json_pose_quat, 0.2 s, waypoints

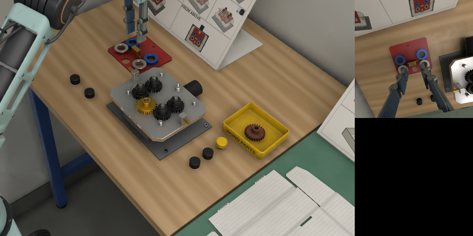R 582 310 102, 0 1 -100, 12 -99 -1, 36. Base. Camera 56 -583 939, 40 52 -75, 83 -56 6
{"arm": {"position": [0.582, 0.310, 0.102], "rotation": [0.003, -0.998, -0.058, 0.002], "gripper": 0.036}, "base": [0.000, 0.000, 0.000]}

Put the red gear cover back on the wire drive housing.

{"arm": {"position": [0.586, 0.316, 0.067], "rotation": [0.007, -0.998, -0.059, -0.003]}}
